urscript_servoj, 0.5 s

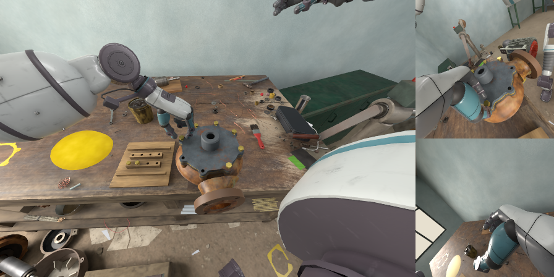R joints 33 137 -50 88 -134 -66 -34, 547 -679 507, 31 87 -38, 94 -34 -2, 84, tips 21 6 153, 30 110 155, 6 110 155. L joints 115 19 -85 104 114 -67 -46, 525 -184 206, 0 -1 -100, 59 80 -1, 12, tips 22 -35 154, 23 -81 155, 9 -54 90. Torso joints 427. Base. Head -38 48. Camera 202 -49 559, 52 -42 -74, -62 -78 0
servoj([0.5796, 2.3922, -0.8739, 1.5350, -2.3340, -1.1527, -0.5914]) # right
rq_move(75) # right
set_thumb([0.021, 0.006, 0.153]) # right
set_index([0.030, 0.110, 0.155]) # right
set_middle([0.006, 0.110, 0.155]) # right
servoj([2.0131, 0.3326, -1.4777, 1.8201, 1.9963, -1.1687, -0.7982]) # left
rq_move(229) # left
set_thumb([0.022, -0.035, 0.154]) # left
set_index([0.023, -0.081, 0.155]) # left
set_middle([0.009, -0.054, 0.090]) # left
set_torso([0.427])
set_base([0.000, 0.000, 0.0000])
set_head([-0.6696, 0.8372])

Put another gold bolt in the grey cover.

servoj([0.5798, 2.3943, -0.8726, 1.5365, -2.3335, -1.1515, -0.5909]) # right
rq_move(76) # right
set_middle([0.005, 0.111, 0.155]) # right
servoj([2.0301, 0.3786, -1.4559, 1.8040, 2.0408, -1.2143, -0.8464]) # left
rq_move(230) # left
set_middle([0.008, -0.054, 0.092]) # left
set_base([0.000, 0.000, -0.0001])
